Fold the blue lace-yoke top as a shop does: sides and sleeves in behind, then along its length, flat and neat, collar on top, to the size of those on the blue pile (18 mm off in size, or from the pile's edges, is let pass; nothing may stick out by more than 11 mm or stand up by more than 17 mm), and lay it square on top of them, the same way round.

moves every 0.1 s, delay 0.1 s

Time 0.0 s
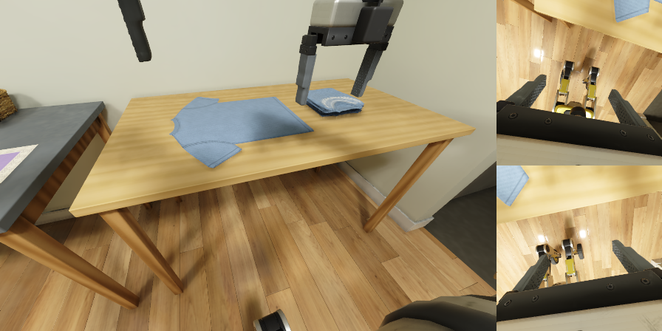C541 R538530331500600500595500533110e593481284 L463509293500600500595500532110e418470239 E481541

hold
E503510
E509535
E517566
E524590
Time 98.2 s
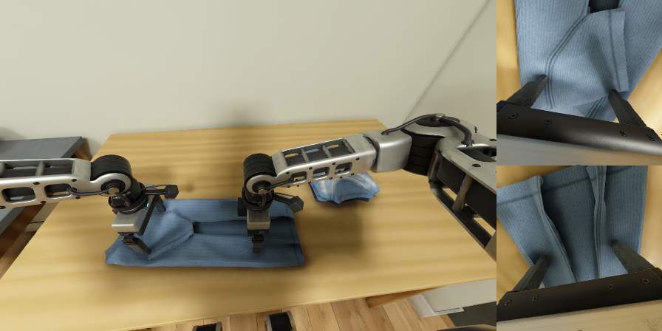C544 R507617306499600500501500400110e578547308 L438617306500600500501500400109e385534267 E493545

R505503490499510499500 L506502514500509500500
R505503490500510499500 L506502514501510500500
R504503490500509500500 L506502513501510500500
R503503490499508500500 L506502512500508500500
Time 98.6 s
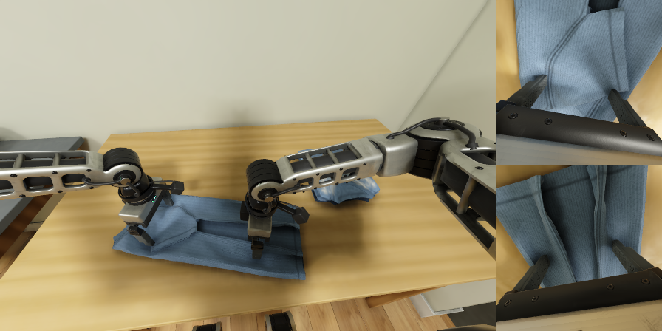C544 R509618302499600500487500401110e579548308 L441617311500600500487500401109e388534271 E493545

R503503491499507499500 L506503510500507500500
R502503493500506499500 L505503508500506500500
R502503495500504500500 L503502505500504500500
hold
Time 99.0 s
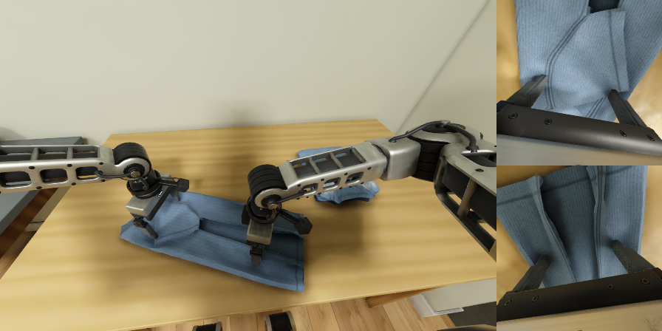C544 R509618299500600500477500403110e580549307 L443617315500600500476500403109e391534275 E493545

hold
hold
R501503499499501499500 L500502501
hold
R502503498499502498500 L501503503501501500500
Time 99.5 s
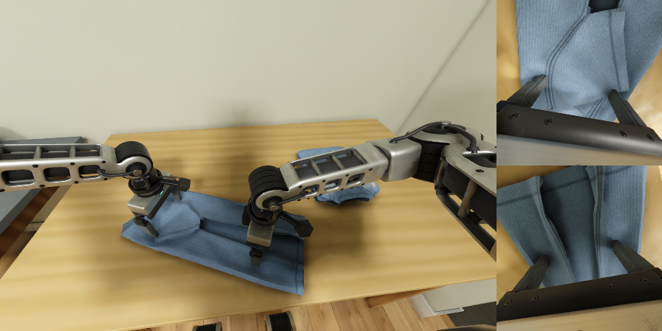C544 R510618299499600500475500403110e580549307 L443617316500600500475500403109e391534275 E493545

R502503496499503499500 L503503505501503500500
R502503495499504499500 L504502507500504500500
R502503494500505500500 L504502508500505500500
R501503494500506500500 L505503508500506500500
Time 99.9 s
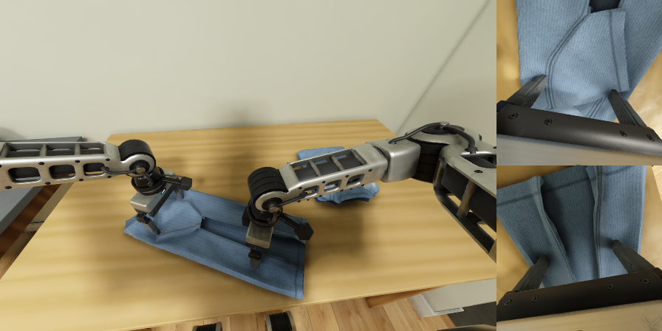C544 R510618297501600500471500404110e580550307 L444617318500600500471500404109e392534276 E493545

R501503493499506500500 L506502508500506500500
R501503493499506499500 L506502508501506500500
R501503493499507499500 L506503509501507500500
R501503492499507500500 L507503509500507500500
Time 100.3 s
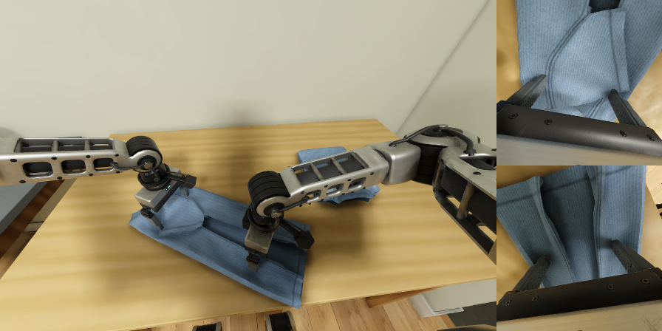C544 R510618295501600500462500407110e580551307 L446617321500600500462500407109e394535279 E493545

R501502492500507500500 L508503510500507500500
R501502493500508500500 L508503510500507500500
R500503493499508500500 L508503509500508500500
R499503493499508500500 L508503509501508500500
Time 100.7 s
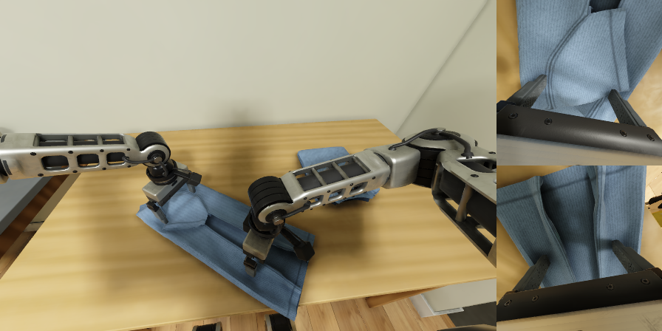C544 R510617292500600500452500412110e580552306 L450617325500600500453500412109e398535282 E493545

R499502492500508499500 L509503510501508500500
R499503492500509499500 L510503511500509500500
R499503492499509500500 L511503511500509500500
R498502493499509500500 L511503510500509500500
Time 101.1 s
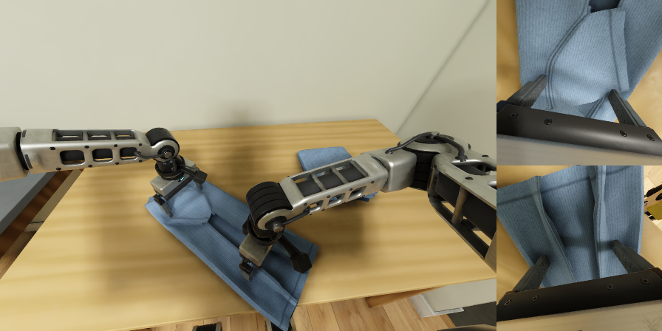C544 R510618289501600500442500418110e579554306 L453617329500600500442500418109e402536285 E493545

R498503493500509500500 L511503510500509500500
R498503493500509500500 L512503510501509500500
R498502492499509500500 L512503509501509500500
R497502493499509500500 L513503509500509500500
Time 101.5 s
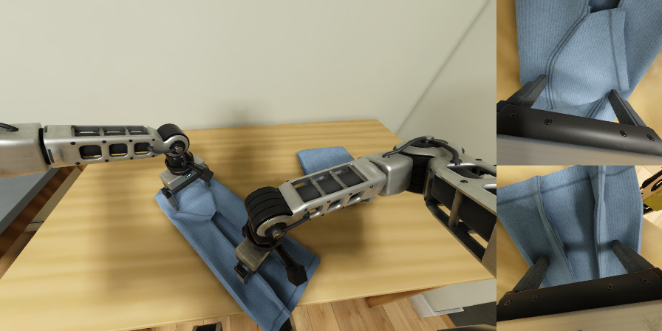C544 R509618287500600500432500427110e578556306 L458617333500600500432500426109e407537288 E493545

R496503493500509500500 L513503509500509500500
R496503494500509500500 L513503509500509500500
R496502494499509500500 L513503509500509500500
R496503495499510499500 L514503509500510500500
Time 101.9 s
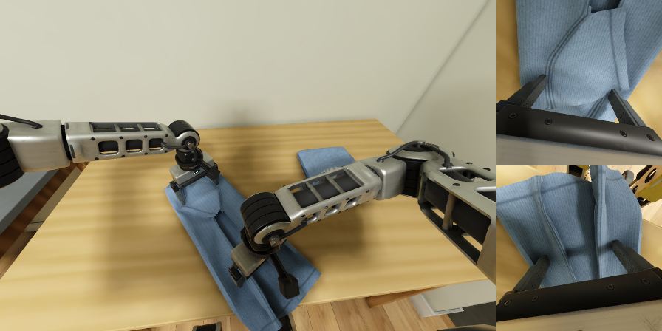C544 R507618284500600500423500436110e576558306 L463617337500600500423500436109e413537291 E493545

R496503495500510499500 L514503508500510500500
R496502495500509500500 L514503508500509500500
R496503495500509500500 L514503507500509500500
R495503496500509500500 L514503507500509500500
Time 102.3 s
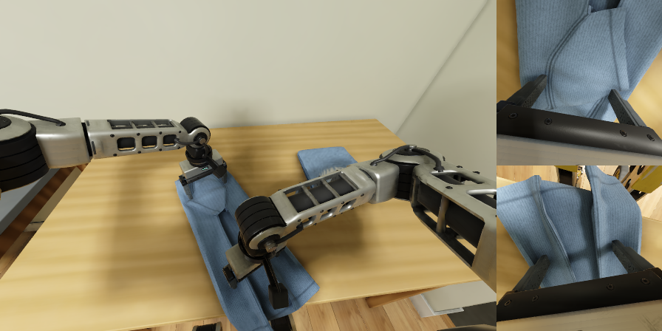C544 R506617282501600500415500447110e574560305 L469617341500600500415500447109e419538294 E493545

R495502496500509500500 L514503507500509499500
R495503497500509500500 L514503506500509499500
R495503497499509500500 L514503505501508500500
R495503498499508500500 L514503505501508500500
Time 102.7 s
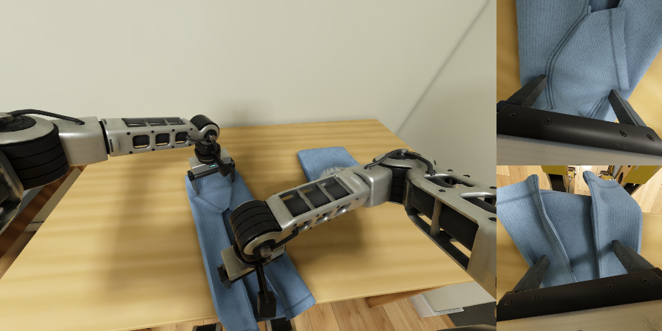C544 R504618280500600500409500458110e572562305 L475617343500600500409500458109e424540296 E493545

R495503498500508499500 L514503505500508500500
R495502498500508500500 L513503505500508500500
R495502498500508500500 L513503505500508500500
R495503499500508500500 L512503504500507500500
